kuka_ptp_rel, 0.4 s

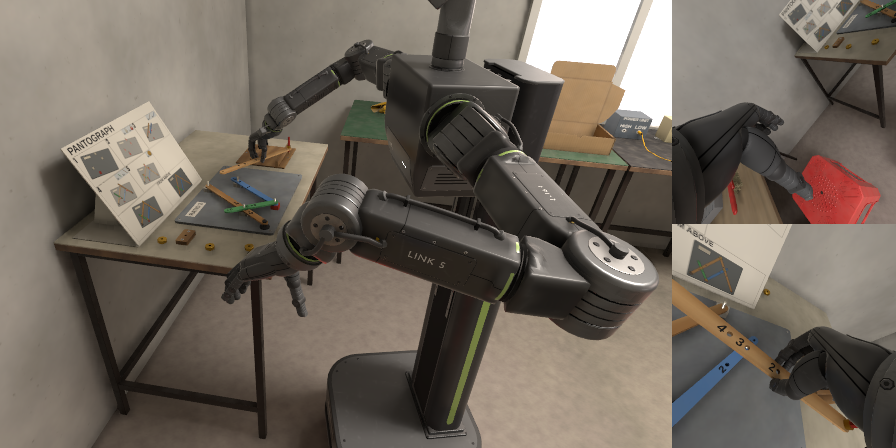R joints 84 87 -114 103 39 -51 89, 434 -525 110, 0 1 -100, 69 -72 -1, 16, tips 12 24 104, 20 52 106, 5 53 105, -9 36 48, -18 35 43. L joints 130 104 -123 124 91 -63 -8, 398 371 278, 0 0 -100, -87 50 0, 81, tips 13 10 103, 18 -89 104, 3 -90 105, -11 -90 102, -24 -88 86. Torso joints 751. Base. Camera 393 850 699, -14 -84 -52, -99 13 6

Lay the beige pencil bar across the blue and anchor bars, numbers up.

R: PTP_REL {A1 -3.84, A2 -8.74, A3 1.08, A4 -9.36, A5 3.93, A6 -7.34, A7 14.64}
R: GRIP(1.3)
L: PTP_REL {A1 0.01, A2 0.11, A3 0.07, A4 0.10, A5 -0.02, A6 -0.08, A7 0.01}
